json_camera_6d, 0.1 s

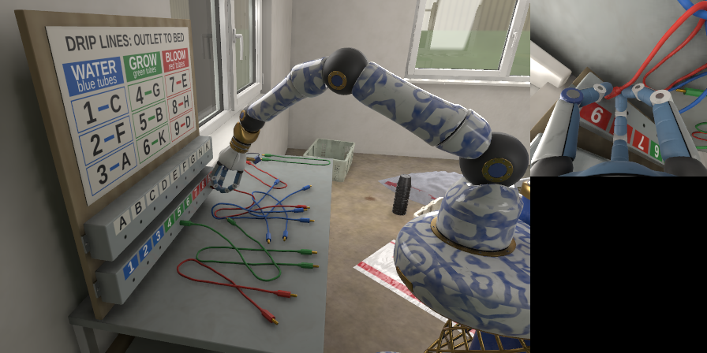R -144 32 1074, -43 79 44, 4 50 -86, 10, tips 0 -19 146, 10 8 144, -3 7 142. Base. Camera 529, 0 -92 -40
{"arm": {"position": [-0.144, 0.032, 1.074], "rotation": [0.900, 0.356, 0.252, 0.042, 0.505, -0.862], "gripper": 0.010, "thumb": [0.000, -0.019, 0.146], "index": [0.010, 0.008, 0.144], "middle": [-0.003, 0.007, 0.142]}, "base": [0.000, 0.000, 0.000]}

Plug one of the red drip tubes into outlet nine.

{"arm": {"position": [-0.128, 0.031, 1.074], "rotation": [0.862, 0.325, 0.390, 0.155, 0.563, -0.812], "gripper": 0.006, "thumb": [0.000, -0.016, 0.144], "index": [0.009, 0.007, 0.143], "middle": [-0.001, 0.006, 0.141]}, "base": [0.000, 0.000, -0.001]}
